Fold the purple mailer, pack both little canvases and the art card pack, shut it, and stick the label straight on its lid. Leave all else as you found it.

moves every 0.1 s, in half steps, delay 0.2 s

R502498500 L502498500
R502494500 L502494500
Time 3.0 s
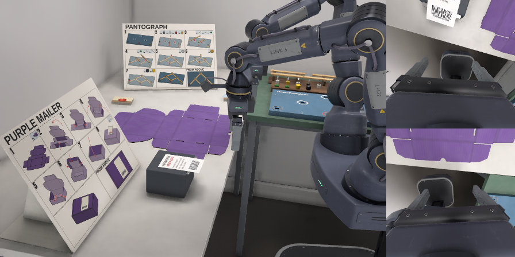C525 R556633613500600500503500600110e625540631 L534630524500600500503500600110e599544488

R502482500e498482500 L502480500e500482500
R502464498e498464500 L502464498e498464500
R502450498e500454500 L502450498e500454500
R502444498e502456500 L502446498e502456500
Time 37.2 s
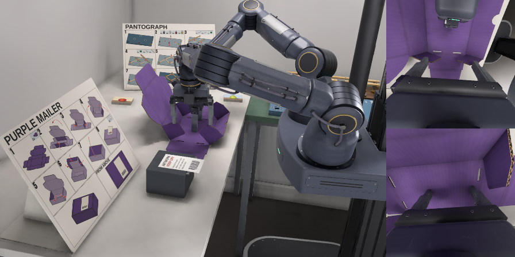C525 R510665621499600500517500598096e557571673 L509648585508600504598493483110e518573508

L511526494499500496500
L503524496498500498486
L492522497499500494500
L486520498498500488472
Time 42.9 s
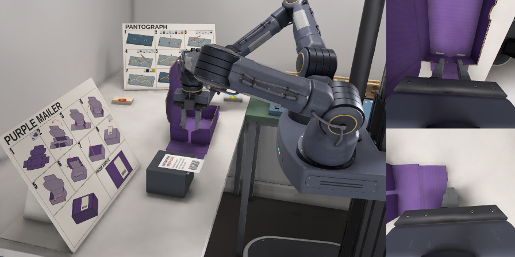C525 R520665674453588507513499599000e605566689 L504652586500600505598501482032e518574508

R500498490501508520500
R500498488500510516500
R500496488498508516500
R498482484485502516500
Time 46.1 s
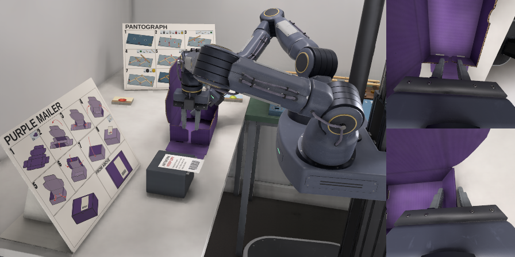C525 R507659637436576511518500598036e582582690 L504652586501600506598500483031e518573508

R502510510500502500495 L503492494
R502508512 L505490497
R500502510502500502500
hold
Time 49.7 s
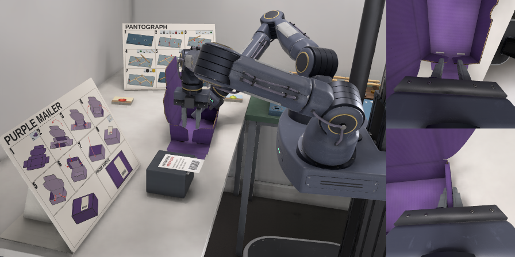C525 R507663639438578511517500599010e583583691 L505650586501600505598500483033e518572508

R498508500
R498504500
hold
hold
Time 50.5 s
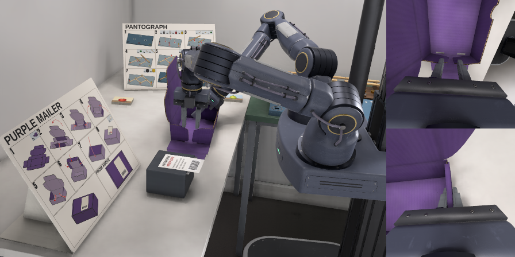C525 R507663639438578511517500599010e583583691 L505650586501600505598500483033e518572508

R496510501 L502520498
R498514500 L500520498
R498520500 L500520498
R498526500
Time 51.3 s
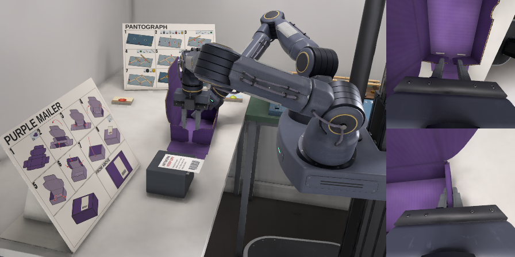C525 R507663639438578511517500599010e583583691 L505651586500600505598501483032e518573509

R498518502
R498506502
R496504499
hold
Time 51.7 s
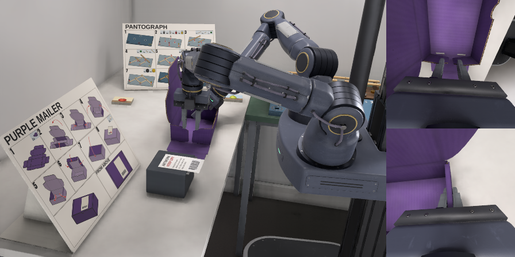C525 R507663639439578511517500599010e583583691 L505651586501600505598500483031e518573508

hold
L503492496500500500469
R498506500 L503470492500496500500e505486491
L505468481500484500500e507482479
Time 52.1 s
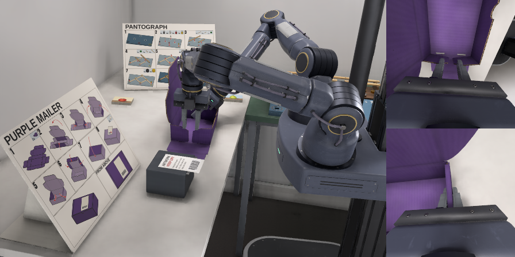C525 R507663639438578511517500599010e583583691 L505650586500600505598500483033e518572508

L505482464500470498500
L507494456498462498500
L507498456498460500500
L506498458498460500500
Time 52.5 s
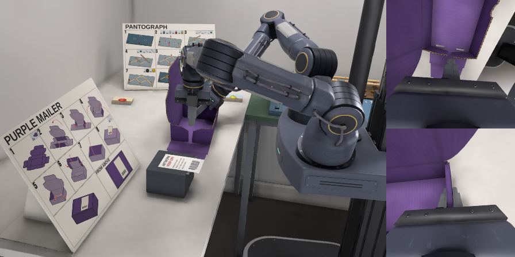C525 R507663639438578511517500599010e583583691 L506646580500600505600499502000e520568503

L504498458498462498500
L502500460500462498500e511490469
L497504463500460500500e510490471
L493508467498460500500e507494481
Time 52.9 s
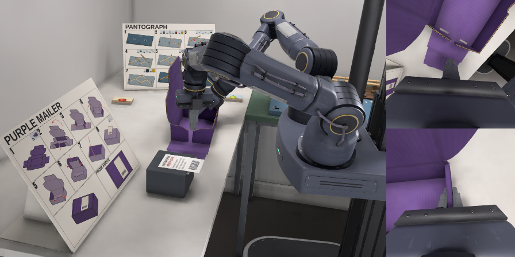C525 R507663639438578511517500599010e583583691 L506646570500600504594499534000e523564496

L490510470498462500500
L486512470498462500500
L486512470498462498500
L488512472500462498500
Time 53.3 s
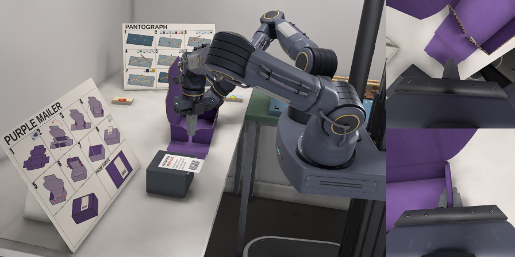C525 R507663639438578511517500599010e583583691 L504648564499600502582499557000e525562492

L488514472500460500500
L488512472498462500500e504500488
L488512472498462500500e502502488
L488512472498462500500e504500488
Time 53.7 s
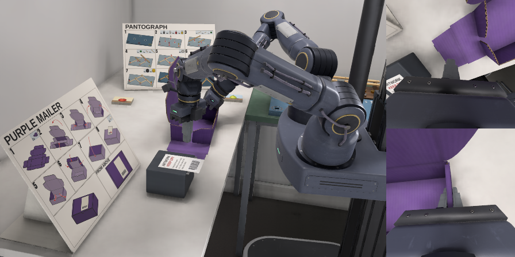C525 R507663639438578511517500599010e583583691 L501651558499600502563499578000e526561490

L488512470498462500500e503498490
L488512470498462500500e503500490
L490510474500464500500
L492508485500478500500
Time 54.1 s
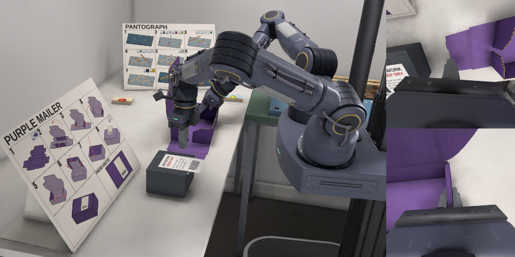C525 R507663639438578511517500599010e583583691 L498654552500600500538500593000e526561487

L497502493500490500500
hold
hold
hold
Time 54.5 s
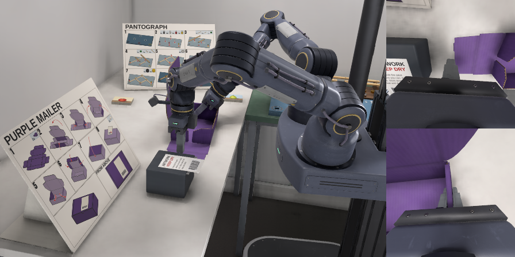C525 R507663639438578511517500599010e583583691 L497655550500600500527500596000e527561487

L507532495500498500500
L509562491500496500500
L509560495
L504534503
L504514511
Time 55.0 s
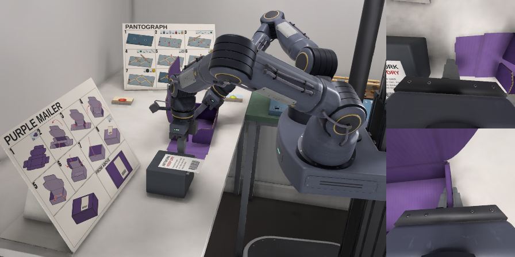C525 R507663639438578511517500599010e583583691 L498663549500600500526500597000e525565488

L504504515
L504504515502500502500
L502502510505498509500
L501502508507498521500e509486495
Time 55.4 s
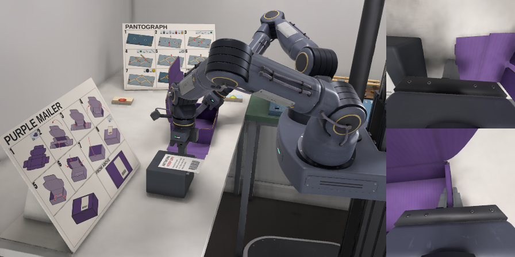C525 R507663639438578511517500599010e583583691 L499666551499600499526501597000e524565490

L501500508510498530500
L501500508511498534500
L501498508511496534500
L501498508511496534500
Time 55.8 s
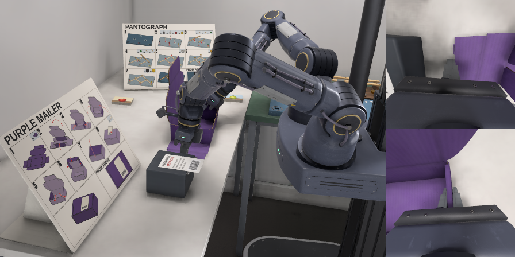C525 R507663639438577511517500599010e583583691 L499665551483599503524501597000e527560489

L501498508511498534500
L501500508509498532500
L501498508509498532500
L503498509508496526500
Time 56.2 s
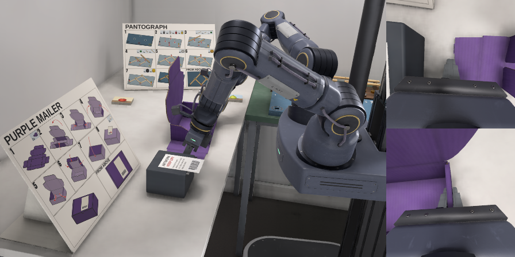C525 R507663639438577511517500599010e583583691 L499665551456589508520502598000e528557492

L503498509507492519500
L505498509506490517500
L504496511508492515500
L506482515519498509500
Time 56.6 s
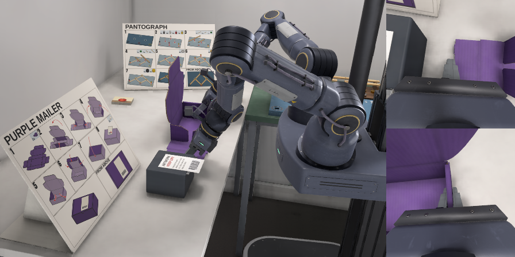C525 R507663639438578511517500599010e583583691 L499664551441580507514501599000e525562493

L507468519532504503500
L507462523539506498500
L506466527541506496500
L507476537537504495500
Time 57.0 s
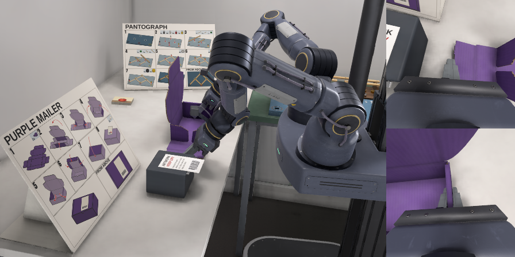C525 R507663639438578511517500599010e583583691 L499660553438576518513487598000e527562484

L507484546531502495500
L506490552523502497500
L501486549514502498540
L497476546504502501540
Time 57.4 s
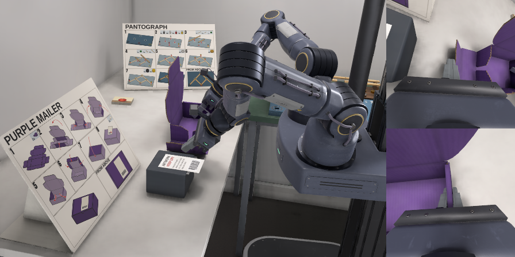C525 R507663639438578511517500598010e583583691 L500656560441572537513464592000e529566477

L493460549494502501540
L491454549483500504540
L491458549477500505540
L493468547471500506540
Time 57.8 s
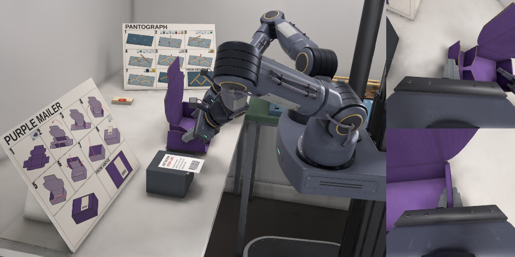C525 R507663640438578512519500598010e583583691 L499650569441572537514464592000e528560487

L495478546469500505540
L499488546469500505540
L501496545473500506527
L505506547477500505500
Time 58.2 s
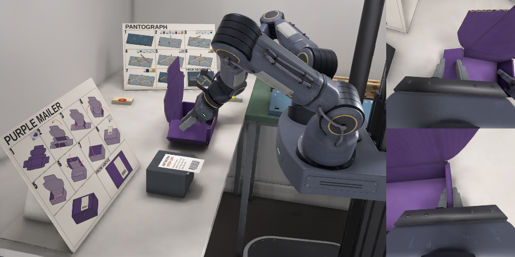C525 R507663640438578512519500598010e583583691 L498644579439576522515484598042e527553506

L507516546483500504500
L507526535
L506532525498500500496
L502532510
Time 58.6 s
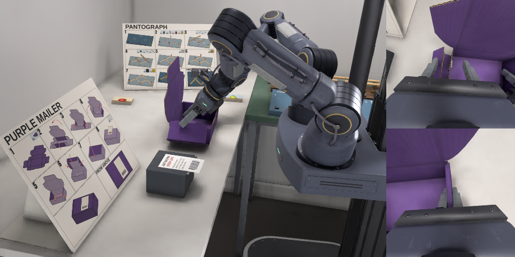C525 R507663640438578512518500598010e583583691 L499647589436577510515500599062e526556521

L501530504502500500490
L502528500
L502524498500500500492
L501524494
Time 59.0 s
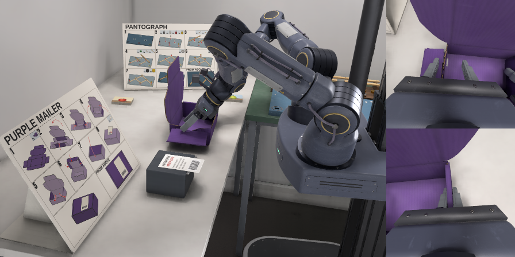C525 R507663639438578512518500598010e583583691 L499654591436576510515500599052e524561525

L499522492502500500492
L499520492
L500518490500500500493
L500512490
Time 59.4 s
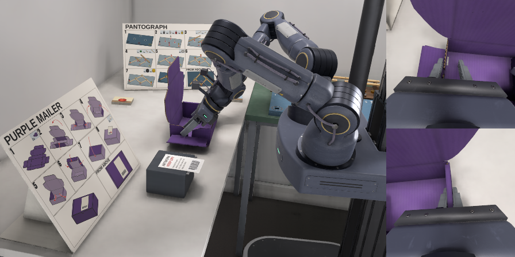C525 R507663639438578511518500598010e583583691 L499659590436576510515500599036e522564525

L499508492500500500495
L497506491
L495502491502500502500
hold
